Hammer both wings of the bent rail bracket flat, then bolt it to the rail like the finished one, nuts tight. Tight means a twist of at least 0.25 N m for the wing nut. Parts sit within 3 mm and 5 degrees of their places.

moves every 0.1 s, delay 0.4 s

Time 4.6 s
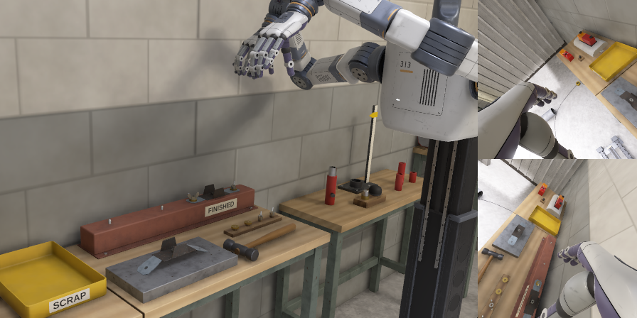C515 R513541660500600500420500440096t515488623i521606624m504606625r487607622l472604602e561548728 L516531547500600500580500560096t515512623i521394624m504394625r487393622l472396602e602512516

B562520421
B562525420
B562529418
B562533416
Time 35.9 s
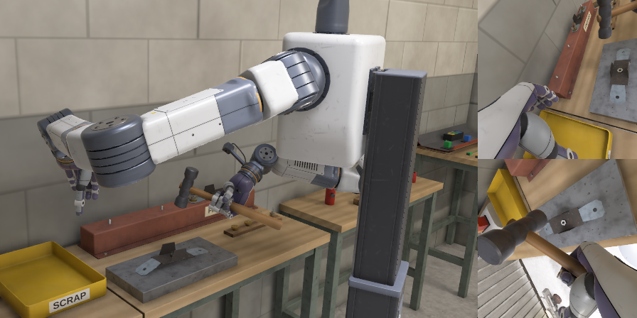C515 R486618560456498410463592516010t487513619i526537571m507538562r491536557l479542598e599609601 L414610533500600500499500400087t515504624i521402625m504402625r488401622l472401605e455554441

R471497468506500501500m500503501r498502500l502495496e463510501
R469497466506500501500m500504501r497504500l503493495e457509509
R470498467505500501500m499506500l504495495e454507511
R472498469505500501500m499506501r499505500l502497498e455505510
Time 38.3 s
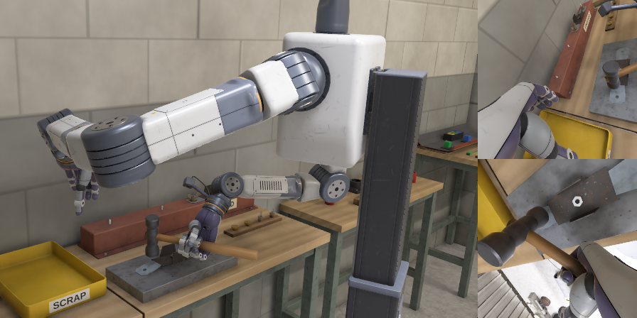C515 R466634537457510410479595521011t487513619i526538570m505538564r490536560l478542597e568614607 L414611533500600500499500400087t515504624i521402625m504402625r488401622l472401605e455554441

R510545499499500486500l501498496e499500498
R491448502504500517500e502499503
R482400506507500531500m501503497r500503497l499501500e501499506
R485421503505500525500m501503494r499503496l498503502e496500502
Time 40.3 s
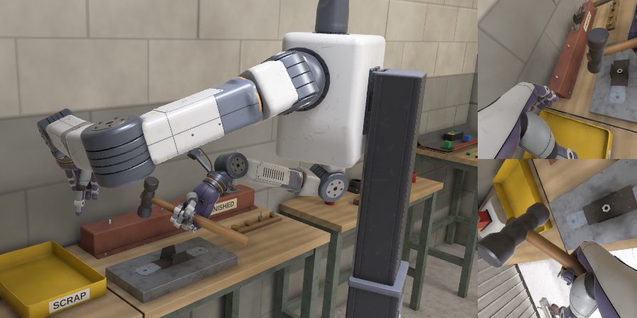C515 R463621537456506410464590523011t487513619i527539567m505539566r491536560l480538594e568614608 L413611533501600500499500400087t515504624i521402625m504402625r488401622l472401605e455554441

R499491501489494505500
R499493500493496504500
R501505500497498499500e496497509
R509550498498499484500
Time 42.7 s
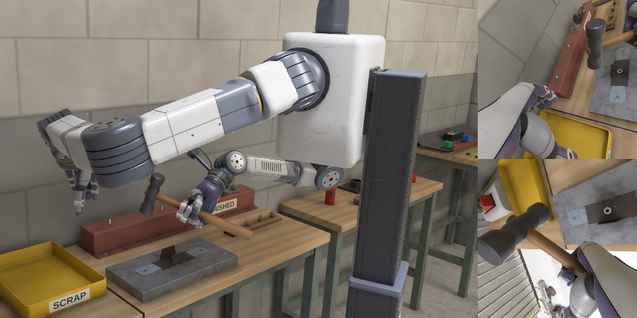C515 R469619544471500404458590513011t487513619i527539566m506538564r491536558l479541598e567609624 L413610533500600500499500400087t515504624i521402625m504402625r488401622l472401605e455554441

R523507531520490500500
R522507531519490500500
R522507531519490500500
R523507531520491500500
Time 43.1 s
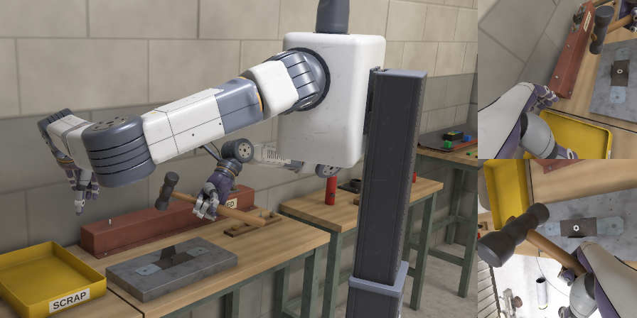C515 R479623556483525405457585530011t487513619i527539567m505539564r490536559l479541597e569602637 L414610533500600500499500400087t515504624i521402625m504402625r488401622l472401605e455554441

R523506530519491501500
R522506530519491500500
R523507530519490500500
R522507530519490500500
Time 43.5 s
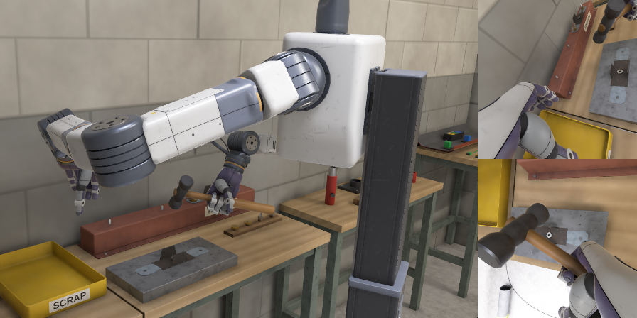C515 R489628569497549413454577544011t487513619i527539567m505539564r490536559l479541597e571595647 L414610533500600500499500400087t515504624i521402625m504402625r488401622l472401605e455554441

R523507530519491500500
R522507529519491500500
R523507529519491500500
R523508529518490501500
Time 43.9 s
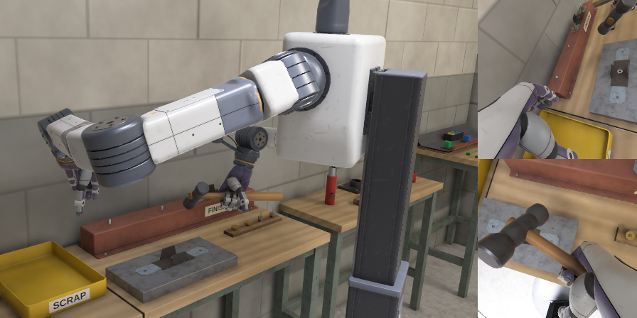C515 R499632581509569428449565556011t487513619i527539567m505539565r490536559l479541597e573588653 L414610533500600500499500400087t515504624i521402625m504402625r488401622l472401605e455554441

R523508528518490501500m501502499r499502500l501500500
R522508528519491500500m501504498r499504499e510487509
R520510525518491500500r499505499
R518512522518491500500m501505498r500505499
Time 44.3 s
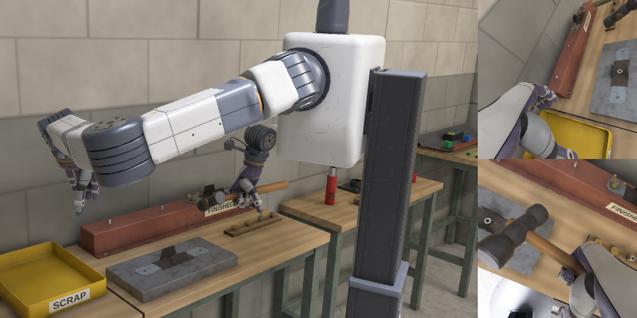C515 R509636594519584450443551565011t487513619i527539567m505539565r490536559l479541597e577583657 L414610533500600500499500400087t515504624i521402625m504402625r488401622l472401605e455554441

R516515517518491500500
R513518514518491500500m500505499
R510521509518491501500
R507523505518491501500
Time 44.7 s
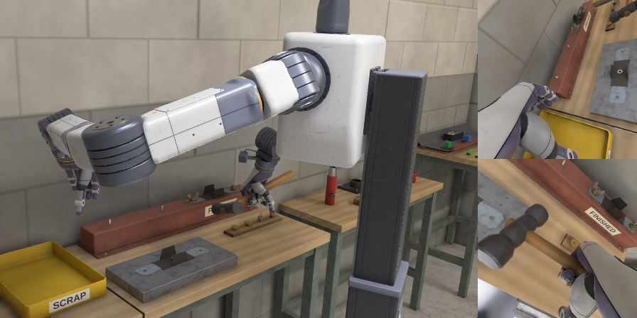C515 R518641606526593476435536567010t487513619i527538566m506538564r490536559l479542598e581578660 L414610533500600500499500400087t515504624i521402625m504402625r488401622l472401605e455554441

R504526501517491500500
R501527499517491500500
R500525497515492501500
R500520497512493501500e492514488
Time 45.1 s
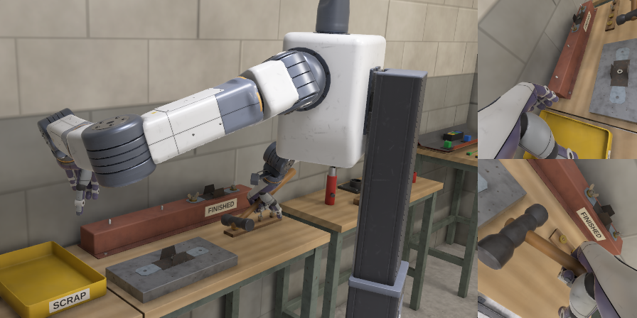C515 R525649613530595504427520565011t487513619i527538567m506538565r490536560l479542598e582582658 L414610533500600500499500400087t515504624i521402625m504402625r488401622l472401605e455554441

R500510498
hold
R501499499500500501500m499503500r500502499
Rm499505500r499503498l500498499
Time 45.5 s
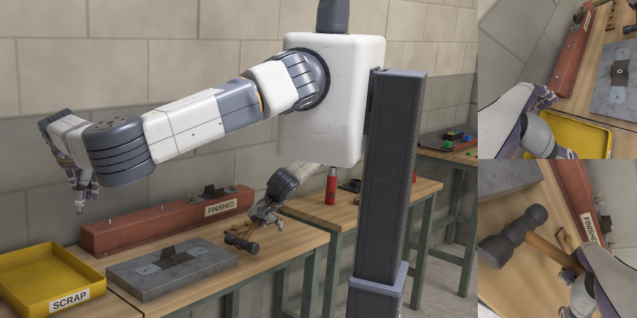C515 R526660614530590531420507559011t487513619i527538566m506538565r490536560l480542598e578591650 L414610533500600500499500400087t515504624i521402625m504402625r488401622l472401605e455554441

Rr499504498l501497498
R500499499500500501500t503499501i500498499m499505503r499503501l500499501
R500501500498500500500t528505506i495498530m500502533r500500531l494519512 L506504504500497500500
R500502500498500501500i493525556m499525561r498525561 L515510511500493500500
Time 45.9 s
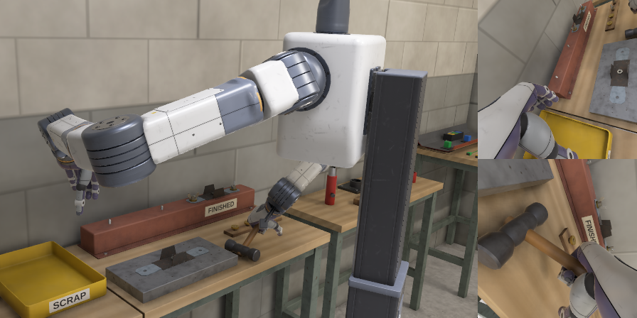C515 R526663614529589536418504557010t487513619i527538565m506538564r490536559l479542598e577593648 L414610533500600500499500400087t515504624i521402625m504402625r488401622l472401605e455554441

R499501500498500502500i495538554r498531557 L525518518500488500500
R499499500497501503500t507503500i499537530l499505501 L532524524500484500500
R499499499496501503500t502504500r499513507 L537527527500482500500
R499500499495501504500t501505500 L539528529500481500500
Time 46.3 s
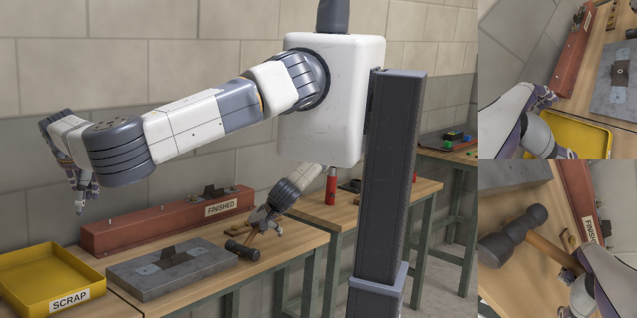C515 R526663614529589535418504557008t493513621i526534571m505537571r490534564l477545602e577593649 L414611533500600500500500400087t515504624i521402625m504402625r488401622l472401605e455554441

R498501500495502505500t500511500 L538527528500481500500
R498501500494502506500t500507499i500496500m500499500r500499500l500505500 L538528529500481500500
R498502499493502506500t502520495i500488498m500495499r500498499l500504500 L537527529500481501500
R497502500492502506500t500502499i500496500m500500501r500498500 L536526529501481501500
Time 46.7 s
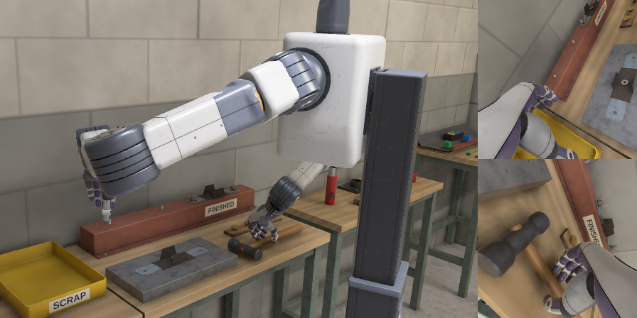C515 R525664614526591531418504557033t515519625i521571625m504562625r488564621l473561609e578591650 L427620542501600499521499402087t515504624i521402625m504402625r488401622l472401605e456558442

R496501500492502507500t500499500i500497500 L537527528501481500500
R496501500492502507500i500499501m500501500 L536527528500481500500
R497502499492502507500t501502500i500501500m500498499r500498500l500498500 L531524525500483500500
R497502500492502506500t503520495i500493498m500494498r500496500l500497500 L525519520500487501500
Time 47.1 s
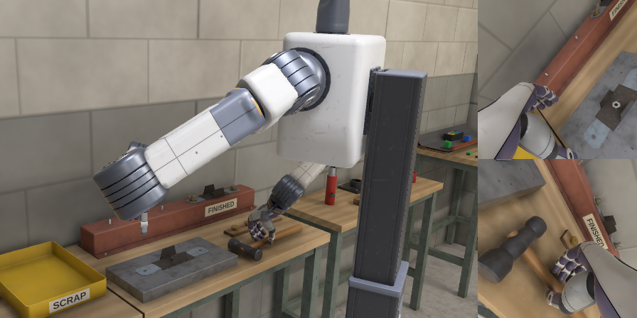C515 R524664613520595523419502559022t515528624i521568625m504561625r488564621l473564609e581589651 L443631553501600499545499411087t515504624i521402625m504402625r488401622l472401605e459572449

R498501500493502506500t504534486i499485494m500490496 L516511512500492501500
R497501500494502505500t504534485i499485494
R497501499495502505500t504531487i499487496m501489496r501494498l499498500
R497501499496501504500t504528489i500488497
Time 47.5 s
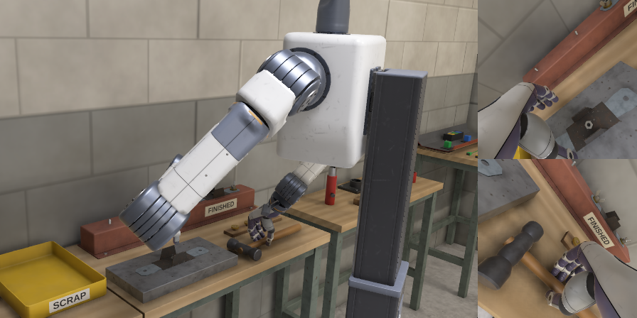C515 R523665612511599512421501561022t514526624i521564625m504562625r488563622l473564609e584586654 L458642563501600500567499425087t515504624i521402625m504402625r488401622l472401605e467590461

R498501499497501503500t504525491i500490497m501490496 L499501500
Rt503520493i500493497m500493497r500496498l500499500
R499501500498501501500t502514496i500496499m500495498r500497499e497499502
Rt502510498i500499500m500496499r500498499
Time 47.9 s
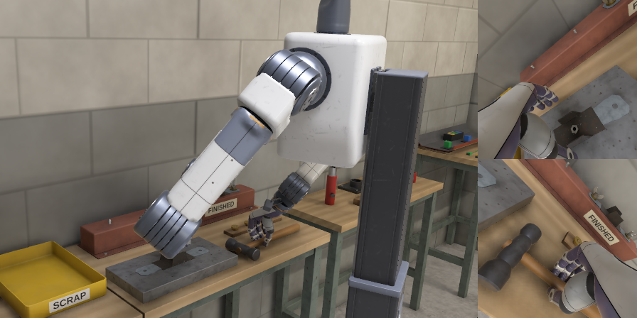C515 R522666612503600504422500563015t514532623i520561624m504561625r487562622l473561609e587583655 L462644566500600500572500430087t515504624i521402625m504402625r488401622l472401605e470594466

Rt501507499i501500500
Rt501505499m500497499r500499499
Rt501504499i500501500r500499500
Rt500502499m500498499 L500501500t500493500i500508500m500507500r500507500l501504502
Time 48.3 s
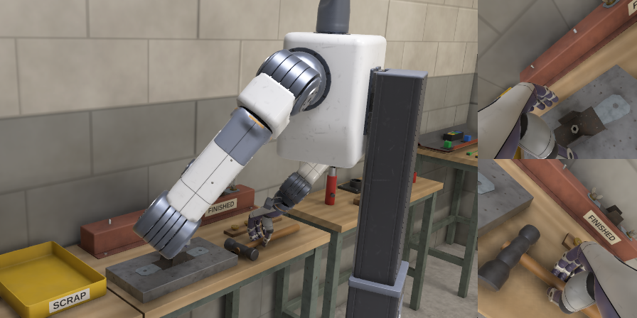C515 R521666612500600500423500564015t514531624i521561624m504561625r488561622l472560609e587583656 L462645566500600500572500430087t515504624i521402625m504402625r488401622l472401605e470594466

Rt500501500m500499500r500499500 L500508500t500488500i500513500m500512500r500512500l501508503
R500500500t500499500i500501500m500501500r500501500l500501500 L500516499t500488500i500513500m500512500r500512500l501508503e502501500
R500499500t500497500i500503500m500504500r500504500l500504500 L500520499t500489500i500513500m500512500r500512500l500509502
R500496500t500495500i500505500m500507500r500506500l500507500 L500520499t500489500i500513500m500512500r500512500l500516501
R500489500t500483500i500518501m500520500r500517500l499518501 L501518500t500490500i500505500m500511500r500511500
